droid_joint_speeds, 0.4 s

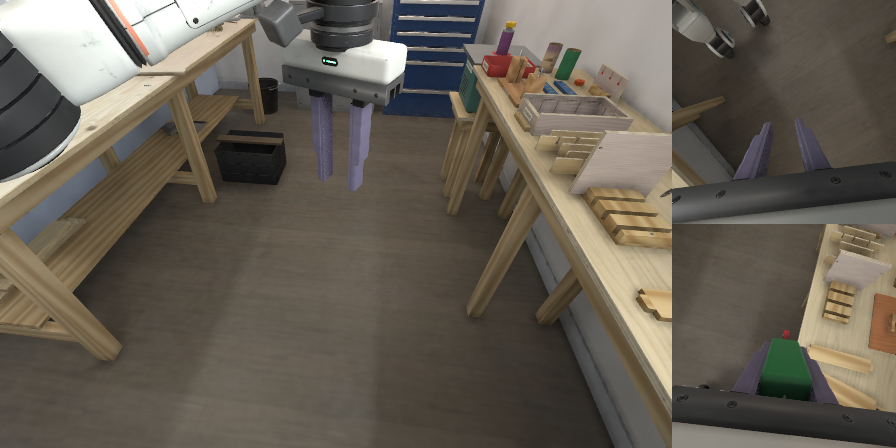R joints 141 76 -104 100 99 -102 25, 441 -432 347, 39 0 -92, 0 -100 0, 42. L joints 103 1 -79 57 94 -106 -153, 523 -6 244, 0 0 -100, 50 86 0, 36. Torso joints 372. Base. Head 0 43. Camera 152 0 497, 73 0 -68, 0 -100 0

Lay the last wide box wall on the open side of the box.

[0.01, 0.01, 0.00, 0.01, 0.00, -0.01, 0.00, 0.75, 0.00, 0.00, 0.00, 0.02, 0.00, 0.00, 0.01, 0.72, 0.000, 0.275, 0.000, 0.000, 0.00, 0.00]
